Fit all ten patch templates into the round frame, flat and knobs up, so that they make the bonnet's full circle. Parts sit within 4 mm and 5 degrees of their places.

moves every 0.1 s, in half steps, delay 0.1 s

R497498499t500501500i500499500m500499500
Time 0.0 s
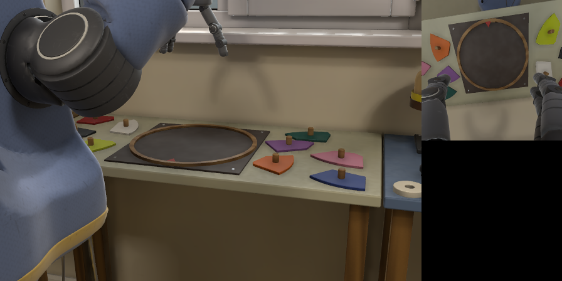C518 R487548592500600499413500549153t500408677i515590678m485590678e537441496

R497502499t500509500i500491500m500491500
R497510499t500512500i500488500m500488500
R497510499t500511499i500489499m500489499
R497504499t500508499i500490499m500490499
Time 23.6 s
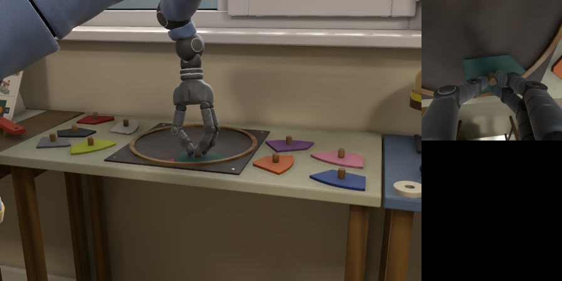C518 R488609558505597475594487468008t500482677i515515678m485508677e508468489

Rt500496500i500504500m500505500
R497494499t500493500i500508500m500512501
R497476499t500492500i500509500m500514501
R498456501m500512501
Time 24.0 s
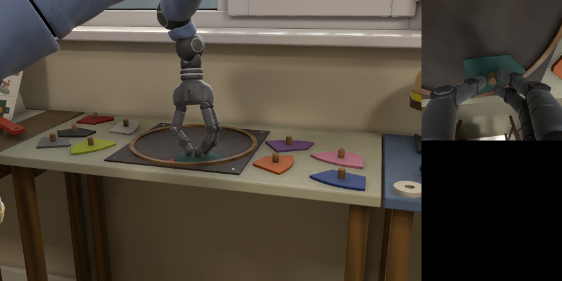C518 R488608557505597475594487468024t500475677i515523678m485519678e508467488

R513448506503506501500t500498500i500503500
R530454513504514500500m500503500
R554468522507526501500e510502478
R572486530507534501500
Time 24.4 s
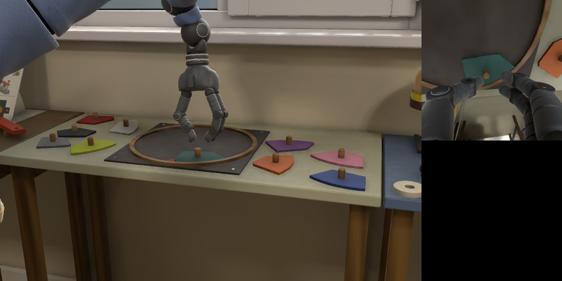C518 R495599560502597478590488458031t500473677i515526678m485525678e508464483

R582494534509538500500
R584498535511538499500
R583496533510538497500
R581496533510538497500
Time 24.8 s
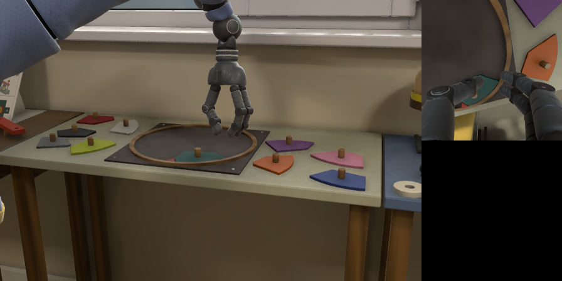C518 R513599568496599484575492434031t500473677i515526678m485526678e513470480

R579498533510538497500
R582498534510538494500e514528504
R582498534509538492500e511526507
R582496534509538492500e510528510
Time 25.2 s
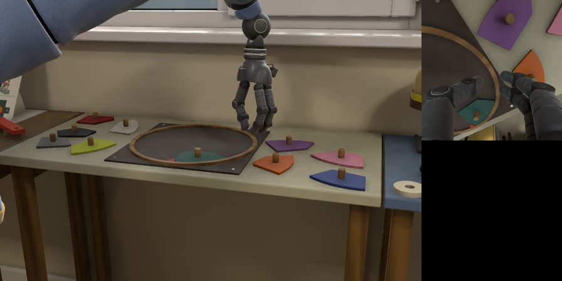C518 R530599575495600491554495416031t500473677i515526678m485526678e516475480

R581498533509538492500e510532513
R575498531508536493500
R567500529508532493500
R552500523506526494500
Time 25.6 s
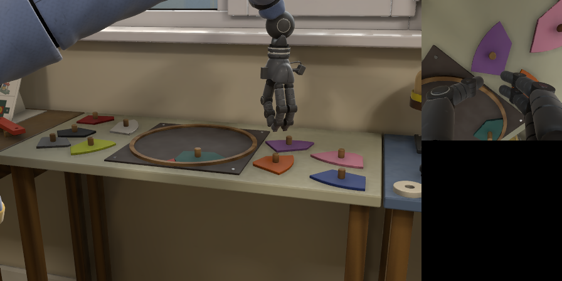C518 R547599582498600497530498405031t500473677i515526678m485526678e517480483

R531506514504516495500
R514506508504508495500
R504504502
hold
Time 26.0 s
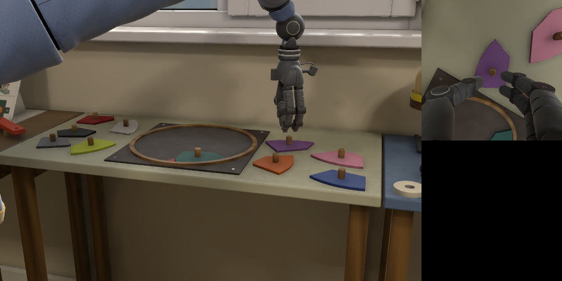C518 R552601585500600500522500402031t500473677i515526678m485526678e518483483

hold
R497512502t500505500i500495500m500496500
R497526502t500506500i500494500m500495500
R497536502t500506500i500494500m500495500
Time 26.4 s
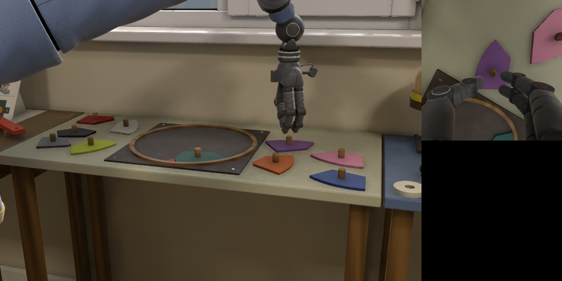C518 R551604585500600500522500402024t500477677i515522678m485523678e519485484

R498534501t500506500i500494500m500495500e509536508
R497524499t500506500i500494500m500495500e512538505
R496516498t500506500i500494500m500495500e513536502
R497506499t500506500i500494500m500495500
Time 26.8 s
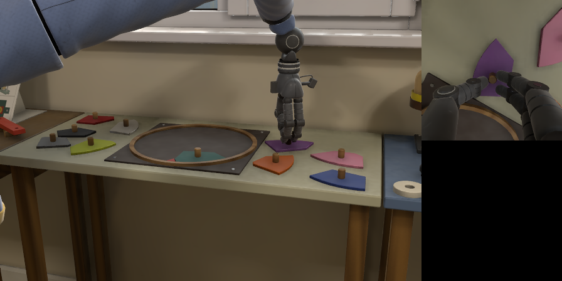C518 R552610585500600500522500403011t500483677i515516679m485517678e521491484

R497504499t500500499i500499500m500495500
Ri500499499m500495500
Rm500495500
Rm500495500
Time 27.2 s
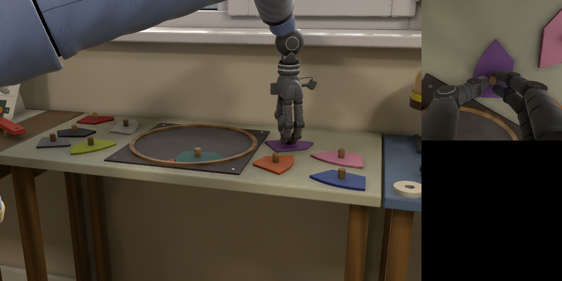C518 R552611585500600500522500403009t500483676i515516679m485511678e521491484

R496498500t500501500i500498499m500499499
Rt500503499i500496499m500499499
hold
Rt500503499
Rt500503499
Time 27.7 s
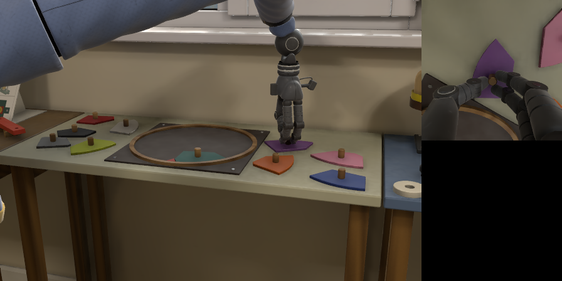C518 R551611585500600500522500402007t500483676i515515678m485509677e521491484

R498494501
R497478499
R497458499500502500500
R492440498500508500500
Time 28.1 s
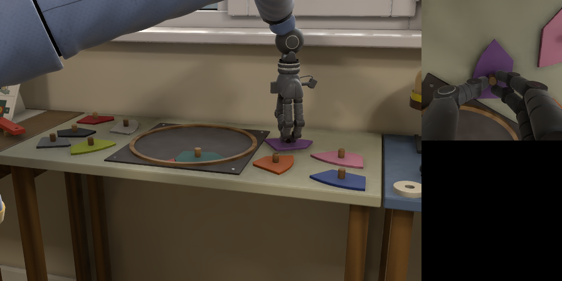C518 R552607585500600500522500402007t500483676i515516679m485509677e521490483

R484438495500518500500
R471450493500540500500
R457468490498558501500
R450482489498570501500
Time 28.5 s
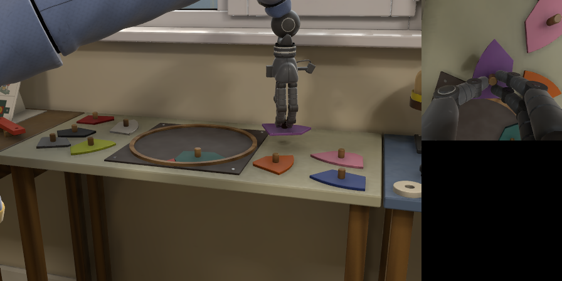C518 R546597584500600500495500400007t500484676i515516679m485509677e521486479

R447490488501576502500
R447494488501576502500e511516482
R449496487501574502500e500492491
R446496489498576501500e496488498
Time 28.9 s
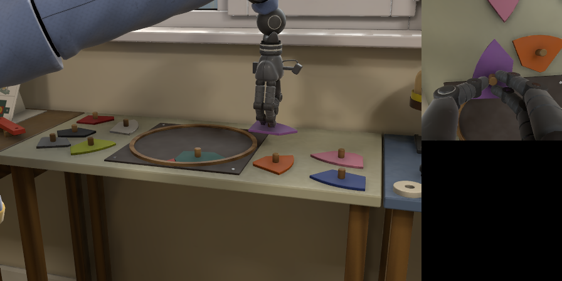C518 R536597581500600501444501417007t500484676i515516679m485509677e523487475

R446496489498576501500e502500492
R447496488501578502500e499492494
R449498487501578502500e500492491
R446496487499578503500e502498495
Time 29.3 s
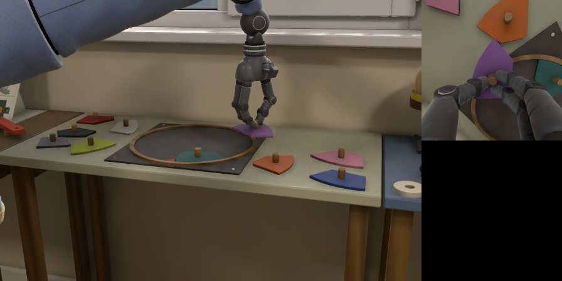C518 R526596579501600501409501459007t500484676i515516679m485509677e522484472

R445500488499576503500e498492497
R450506489499572503500e499496498
R456510491500562500500
R468522493500546500500
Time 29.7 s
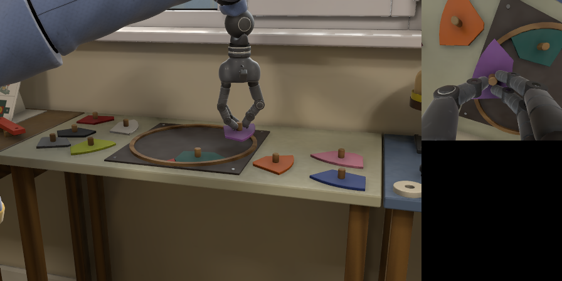C518 R516598576500600500400500509007t500484676i515516679m485509677e522483471

R478536494501530502500
R487534498499514503500
R495524498
R497510502500500500500
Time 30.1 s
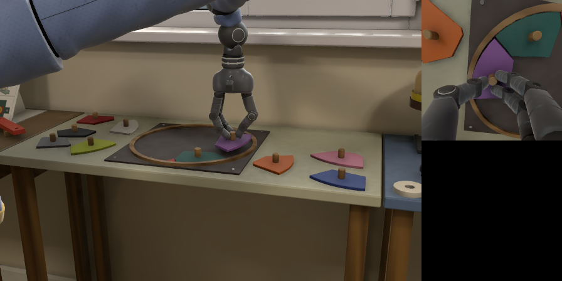C518 R513605576500600500403500523007t500484676i515516679m485509677e524488472

hold
R497496499
hold
hold
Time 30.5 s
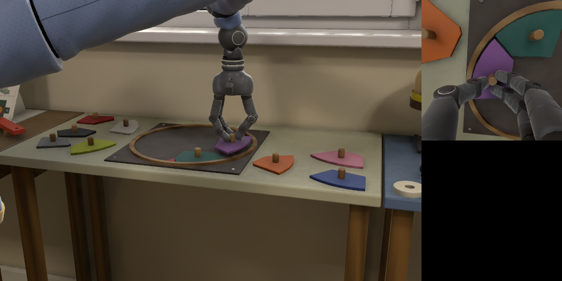C518 R513605575500600500403500523007t500484676i515516679m485509677e524489472

R497502499498500501500
R499506498497502502500
R499510498495502503500
R497510499495500503500
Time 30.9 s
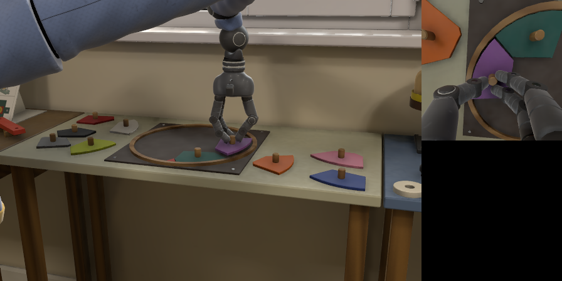C518 R513607575498600498403499524007t500484676i515516679m485509677e524490473

R496508498
R498504497500502500500
R500500496
R499500494500502500500
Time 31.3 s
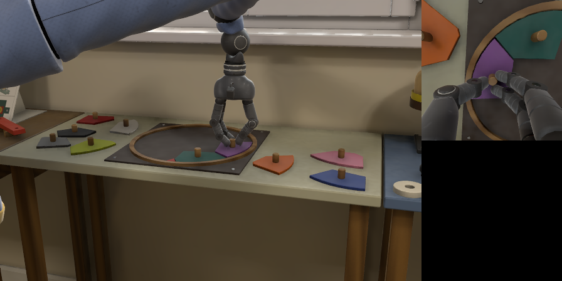C518 R513609575497600497403498525007t500484676i515516679m485509677e524491474

R498500497
R497500499
hold
R497498499
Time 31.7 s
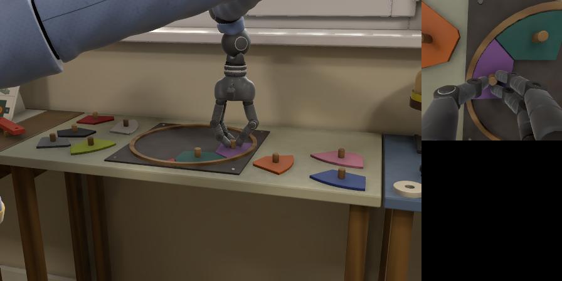C518 R513609574497600497403498525007t500484676i515516679m485509677e525491474

hold
hold
R497498499
R497500499t500501500i500499500
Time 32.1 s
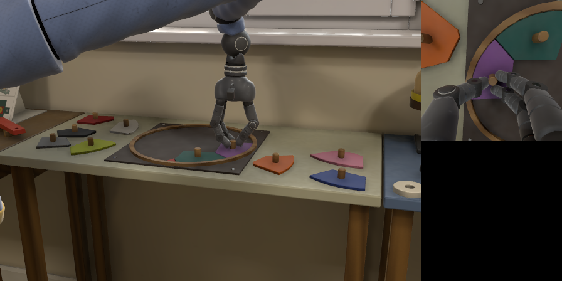C518 R513609574497600497403498525007t500484676i515516679m485509677e525491473

Rt500499500i500501500m500501500
Rt500498500i500502500m500502500
Rt500496500i500503500m500504500
R498494501t500495500i500504500m500505500
R498478501t500490500i500509499m500514500e496488500
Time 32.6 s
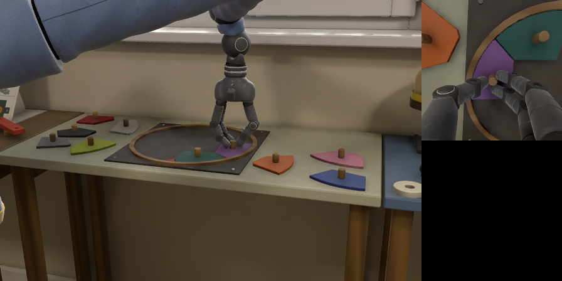C518 R513610574497600497403498525012t500481676i515518679m485512677e525492473

R497458499500502500500t500493500e493474495
R504448491502506499500e490462487
R518452478502512499500i500502500m500505501e492458474
R538466462502522499500e501474458
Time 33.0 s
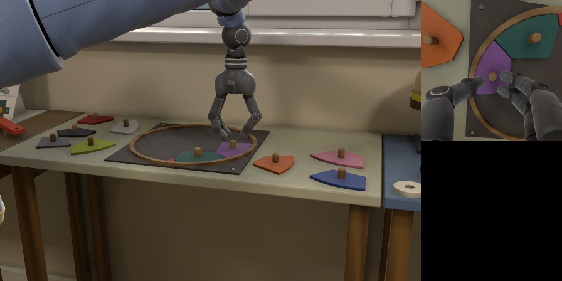C518 R515602573497600497404498528030t500473676i515526678m485524677e523483470

R554482449502530499500e513500446
R563494441502534499500e518514439
R562496439501536497500
R560496440499536498500
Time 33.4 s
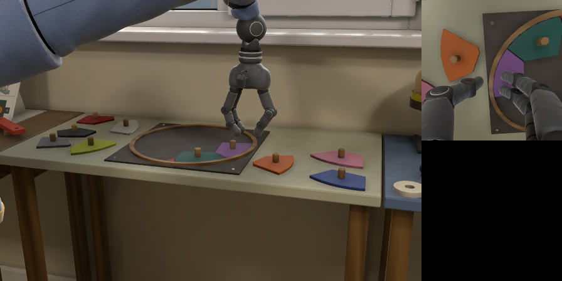C518 R526599563498600499412498548031t500473676i515526678m485526678e526484457

R557496442499534498500
R550498451501530497500
R538502462501524497500e508512466
R523506476501514497500
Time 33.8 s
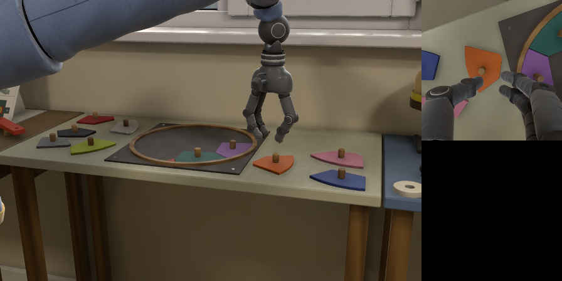C518 R538599552499600500426499567031t500473676i515526678m485526678e529487446

R511506487500508496500
R502504496
hold
hold
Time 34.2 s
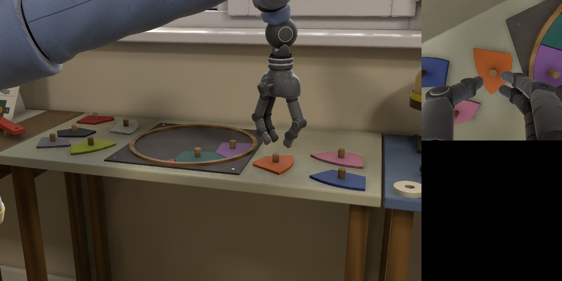C518 R541601549500600500429500571031t500473676i515526678m485526678e529487444

hold
R496510500t500504500i500495500m500495500
R495526498
R495536498t500504500i500495500m500494500
R496534500t500504500i500495500m500494500
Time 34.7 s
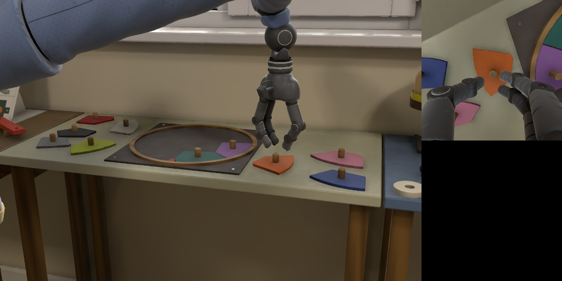C518 R541605549501600500429500571024t500476676i515522678m485522678e530490445

R496526500t500504500i500495500m500494500
R497516499500500500500t500504500i500495500m500494500
R497508499t500504500i500495500m500494500
Rt500504500i500495500m500494500
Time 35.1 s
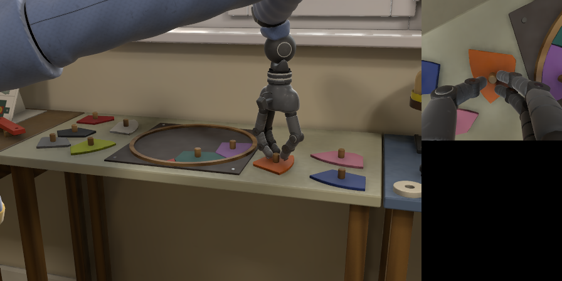C518 R541610549500600500429500571013t500481676i515517678m485515678e531493446

Rt500501500i500499500m500494499
R497498499t500499500m500494500
Rt500503499i500497499m500498499
hold
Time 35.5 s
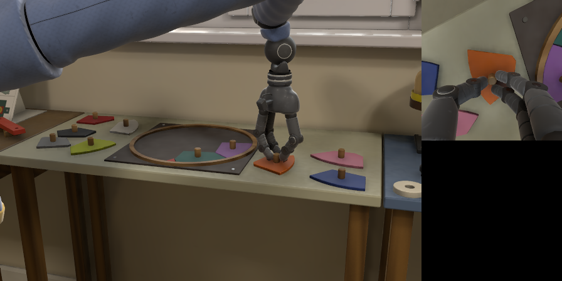C518 R541611549500600500429500571008t500481677i515516678m485508678e531493446

Rt500504499i500496499m500500499
hold
R498494501
R498476501e497488502
R497456502e493478499
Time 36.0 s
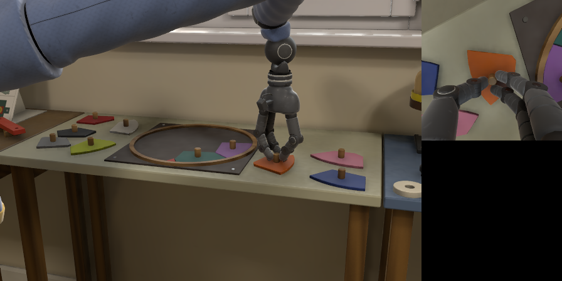C518 R541610549500600500429500571006t500483676i515516678m485508677e530492445

R492438507500498500500e490472503
R487436517500494500500
R476448543500484500500
R463468569500474500500
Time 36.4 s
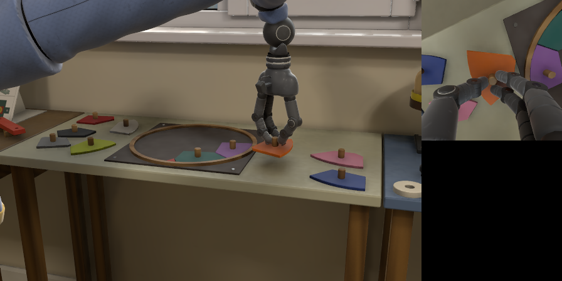C518 R538598553500600501425500567006t500483676i515516678m485508677e528485448

R454486588497468499500e481484591
R451494597499466498500e477486601
R448496599500464500500e476492599
R450496598500464500500e474498595
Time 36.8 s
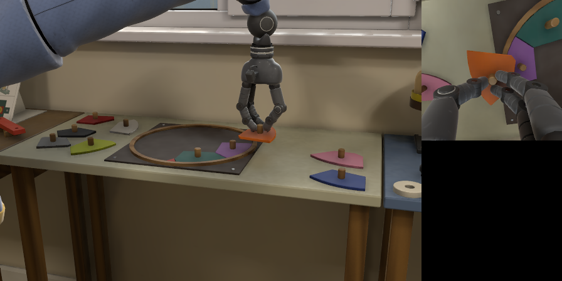C518 R529596573500600500412500547006t500483676i515516678m485508677e523482468

R450496598502464499500e469498596
R449498596502464499500e466500595
R452502589502466499500e465502589
R459510578502472499500
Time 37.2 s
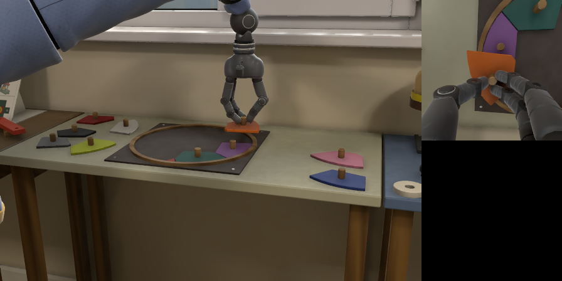C518 R519597593500600500403500523006t500483676i515516678m485508677e515480488

R472524553502480499500
R484536528502490499500
R492536509
R497524502
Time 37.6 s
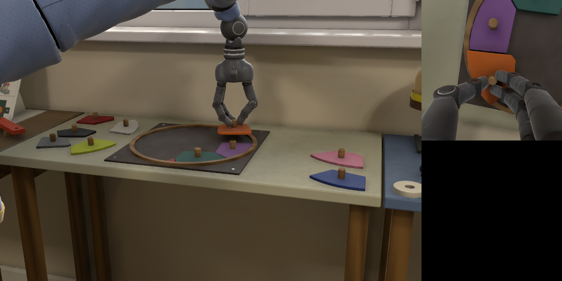C518 R515604601500600500401500513006t500483676i515516678m485508677e513484496

R497510499500500500500
hold
hold
hold
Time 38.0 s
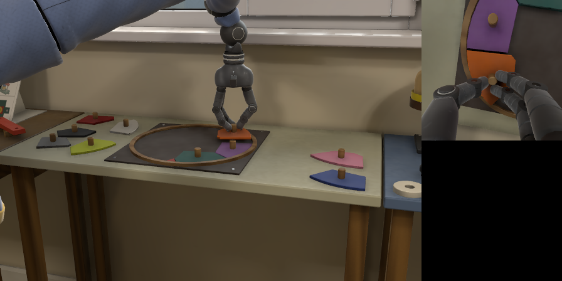C518 R515605601500600500401500513006t500483676i515516678m485508677e513485496

hold
hold
R499502498501498502500
R500508500
R500512500499498503500
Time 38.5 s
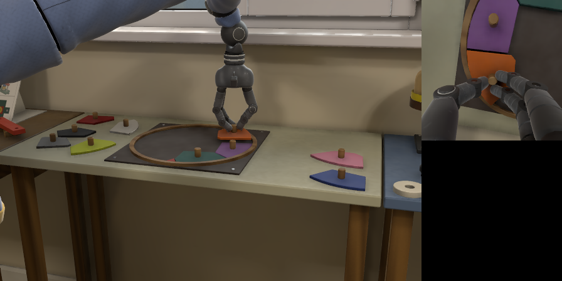C518 R515606600499600500401499512006t500483676i515516678m485508677e514486496

R498510501499498503500
R499506498499500503500
R501504497
R502502496500502500500
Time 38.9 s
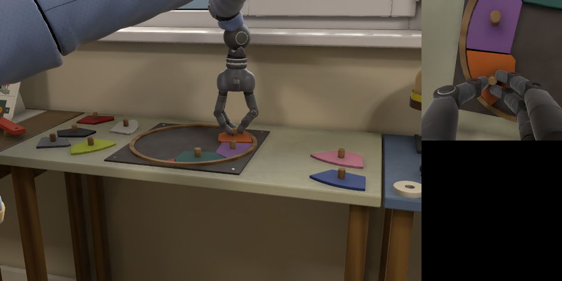C518 R516609600497600500401497512006t500483676i515516678m485508677e514488496

Ri500495498
R499500498500502500500
hold
R497500499
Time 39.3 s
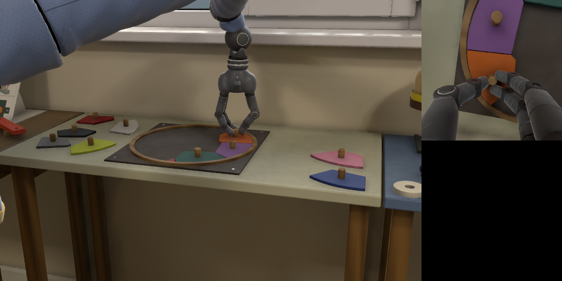C518 R516609600497600500401497513006t500483676i515515678m485508677e514489496

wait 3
Rt500501500i500498499
R497498499t500501500i500499500
Rt500498500i500502500m500502500
Rt500497500i500503500m500503500
Rt500496500i500504500m500505500
R498494501t500492500i500508500m500513501
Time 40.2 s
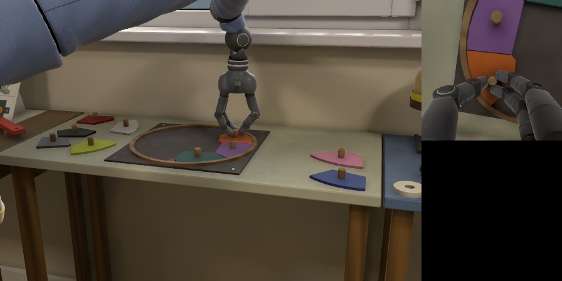C518 R516610600497600500401497513011t500481677i515518678m485510677e514489496

R497478499t500493500i500508500m500514501
R499460498m500512501
R505450488500504500500e497478490
R514452476499512498500t500499500m500503500e502476478
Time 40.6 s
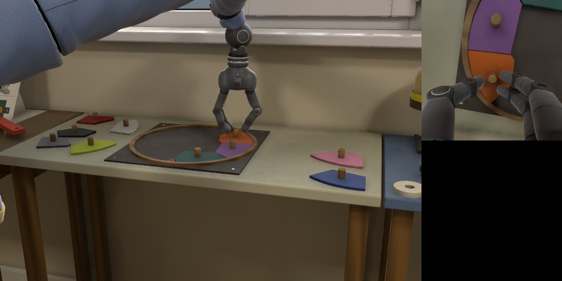C518 R517605600497600500401497513029t500473677i515526678m485524678e514485494

R530464455499522498500e515488457
R544482436500530500500e528504440
R553492424500534500500e534512430
R554496421500536500500e531512429
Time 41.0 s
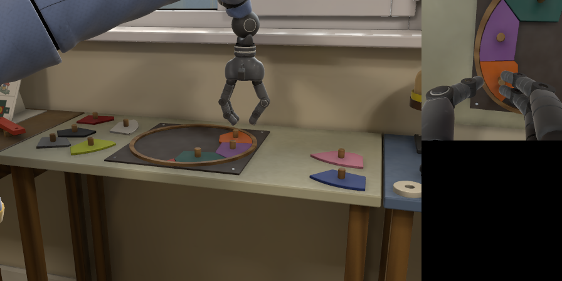C518 R524599589498600500405498530031t500473677i515526678m485526678e519483481

R554496421500538500500
R552498422500538500500
R555496423499536498500
R555498423497536499500e519512436
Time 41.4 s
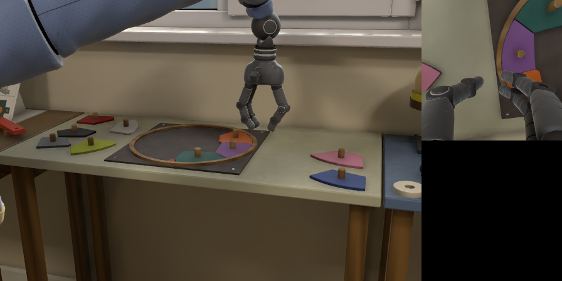C518 R536599573498600501416498555031t500473677i515526678m485526678e525486465

R554496421497538499500e516510436
R554496421499538498500e516514436
R554496421499538498500e515516434
R554496421500536500500e513518438
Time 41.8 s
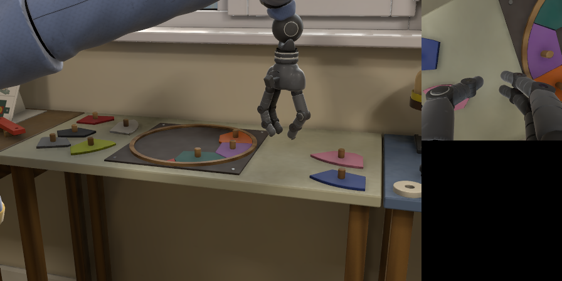C518 R549599557499600501434499575031t500473677i515526678m485526678e529488450

R554496421500536500500e511518439
R554498421499538498500e509518442
R553496424499538498500e507516443
R555496423497536499500e506518446
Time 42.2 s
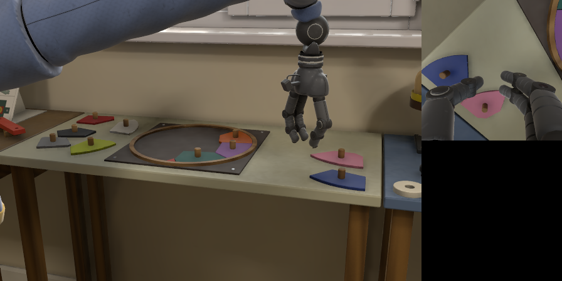C518 R561599540500600501457499590031t500473677i515526678m485526678e530491435

R553496424498536501500e505518451
R549498428500534500500e504518454
R541500438499528498500
R531500450499522498500
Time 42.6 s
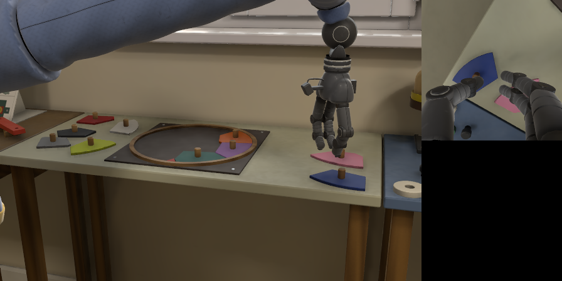C518 R572599525499600501481499598031t500473677i515526678m485526678e531494424

R520504470497516499500
R508506486
R501506497499502498500
hold
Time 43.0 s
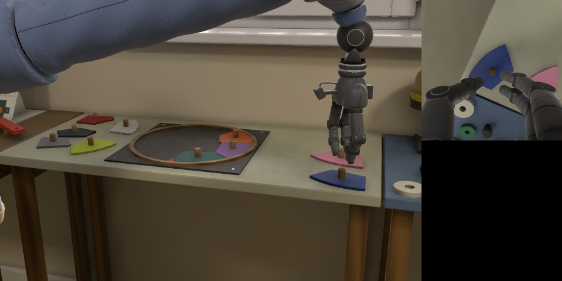C518 R576601519499600500490500600031t500473677i515526678m485526678e531495422

hold
hold
hold
R496510500t500504500i500495500m500496500
R493526499t500505500i500494500m500495500
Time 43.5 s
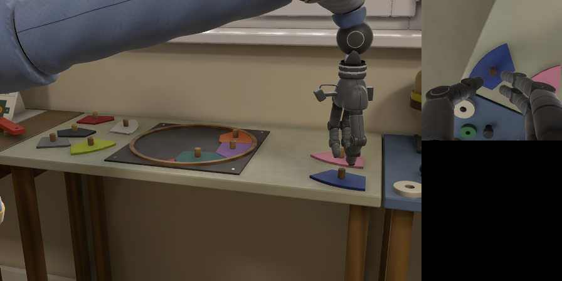C518 R576601519500600500490500600031t500473677i515526678m485526678e531496422

R495534498t500505500i500494500m500495500
R497532499t500505500i500494500m500495500
R497526499t500505500i500494500m500495500
R497516499t500505500i500494500m500495500e502508508
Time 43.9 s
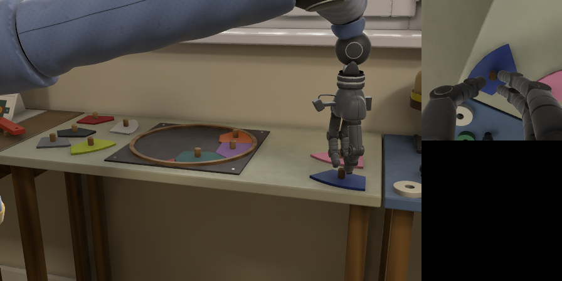C518 R576609519500600500490500600018t500479677i515519679m485520678e532499422

R497506499t500505500i500494500m500495500
R496502500t500501500i500499500m500495500
Rm500495500
Rt500499500m500494500
